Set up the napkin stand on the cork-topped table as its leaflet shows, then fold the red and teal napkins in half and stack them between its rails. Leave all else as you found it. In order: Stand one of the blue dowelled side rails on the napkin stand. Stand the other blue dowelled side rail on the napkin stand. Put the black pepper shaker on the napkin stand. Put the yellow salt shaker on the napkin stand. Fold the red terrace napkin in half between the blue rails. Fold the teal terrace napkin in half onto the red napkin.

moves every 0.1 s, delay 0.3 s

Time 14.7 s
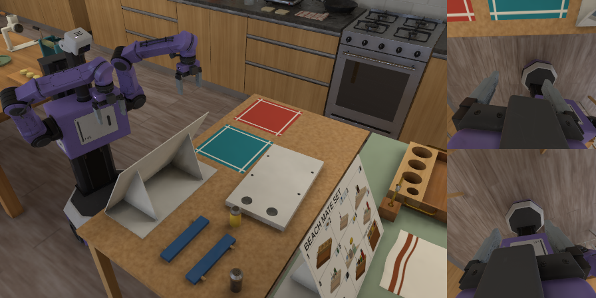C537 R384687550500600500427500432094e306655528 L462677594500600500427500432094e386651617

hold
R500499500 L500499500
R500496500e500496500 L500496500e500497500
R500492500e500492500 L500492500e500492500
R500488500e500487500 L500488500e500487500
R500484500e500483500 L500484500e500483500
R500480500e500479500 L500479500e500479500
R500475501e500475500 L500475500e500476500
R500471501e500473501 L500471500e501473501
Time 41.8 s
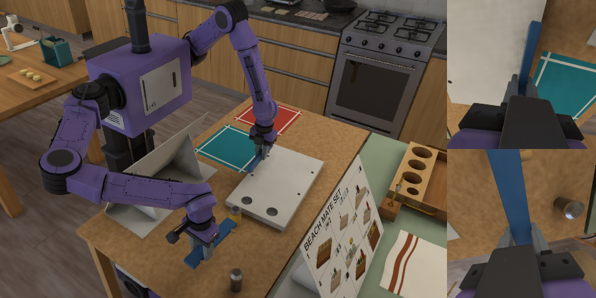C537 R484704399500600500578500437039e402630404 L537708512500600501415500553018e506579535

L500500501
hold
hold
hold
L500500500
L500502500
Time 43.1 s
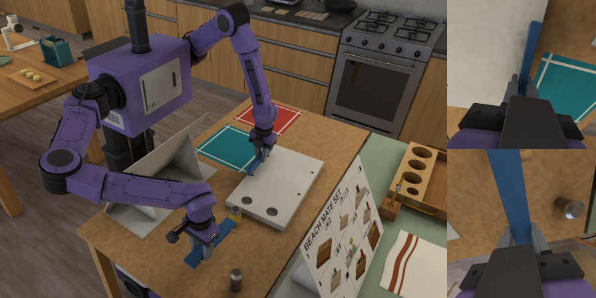C537 R484704399500600500578500437039e403630404 L537711512500600500415500553018e507581534

L500508499
L500508499
L500507500
L499507500
hold
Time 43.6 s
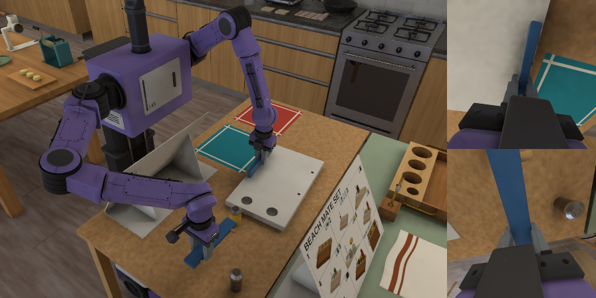C537 R484704399500600500578500437039e403630404 L537714512500600500415500553018e508583533

L500500500
hold
hold
hold
hold
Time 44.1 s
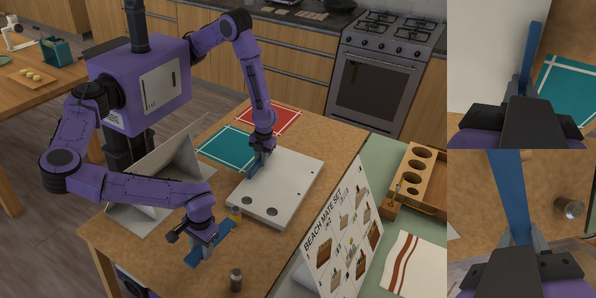C537 R484704399500600499578499437039e403630404 L538716512500600500415500553018e509585533

hold
L499500500500500500522
hold
hold
hold
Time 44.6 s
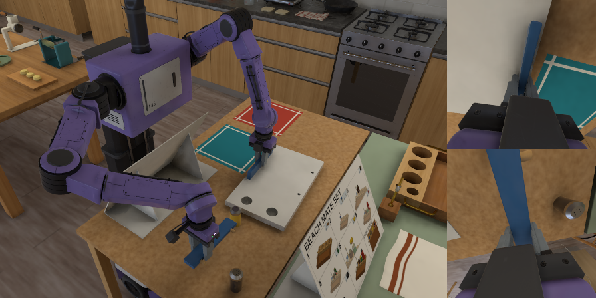C537 R484704399500600500578499437039e403630404 L538716512500600500415500553018e509585533

hold
L500494500
L500486500
L500473500
L500462500
R501494505501501501500 L499453498499502499500
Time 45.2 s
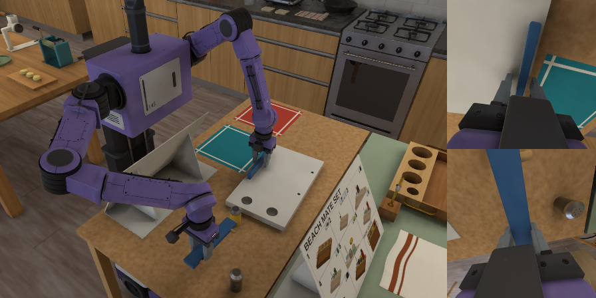C537 R484704399500600500578500437039e403630404 L537716512500600500415500553040e509584533

R503487511503503503500 L498448495497504497500
R508475521506507507500 L496450489495508493500
R512464530510511510500 L494457483492512489500
R516458541512513513500 L491466477489515487500
R520459549514514513500e539484506 L489474473487517486500
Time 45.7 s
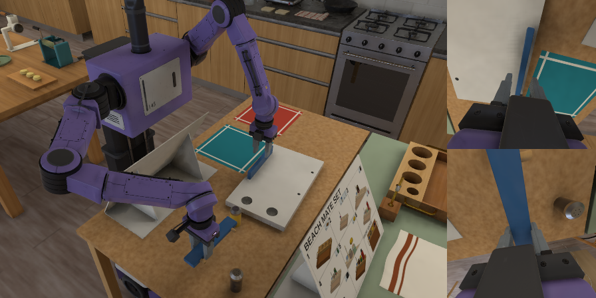C537 R485703400499600501577501437039e403630404 L537700512502600499416502554040e502574539

R523466556515514513500 L487481469487517487500
R526475561515514512500 L485487467487517487500
R528484563515513511500 L484492464487516488500
R529492564514512510500e541500515 L482495464486515489500
R530498564515513509500e539507516 L482496463485516490500
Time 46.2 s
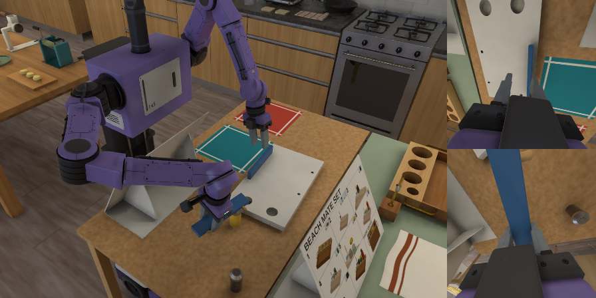C537 R491688416485597518563524426039e416623405 L534686502517597483431524568040e491564546

R529504565516514509500e537512517 L481496464484517491500
R529509564518516509500e533518517 L482495464482518491500e511503502
R528514562520517509500 L482494465480519491500e531508508
R524515552519516507500 L484494470481518492500
R519514539516513505500 L488494477484515494500
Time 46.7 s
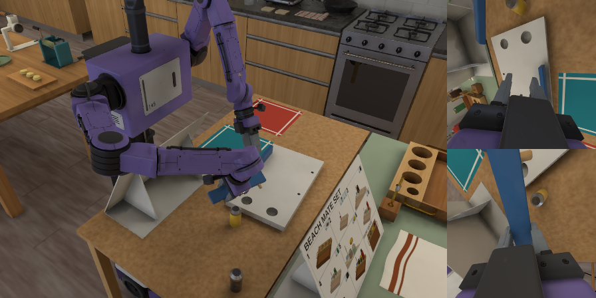C537 R502685443476588541544547424039e433623412 L527684487526588460453548574040e490563546

R512510524511509503500 L493496486489510496500
R507506513507505501500 L495498492493506498500
R502503506
hold
hold
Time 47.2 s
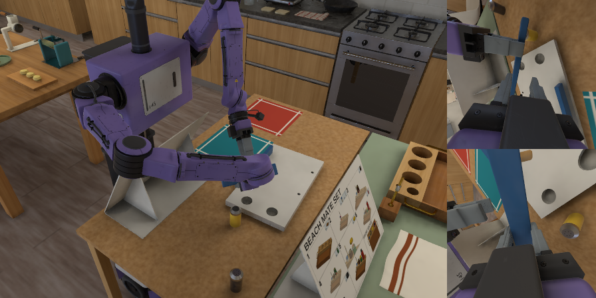C537 R512690463478573565523569431039e442631418 L521681476522573435476569569040e501566549

R500500500
hold
L500499500
hold
hold
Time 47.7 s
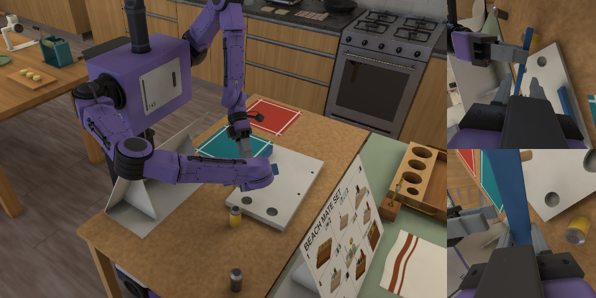C537 R512691464479571568521571433039e443632418 L520681475521570432478571567040e503567549

L502506494
L504512488501500499500
L506520481
L507523478
L506523478
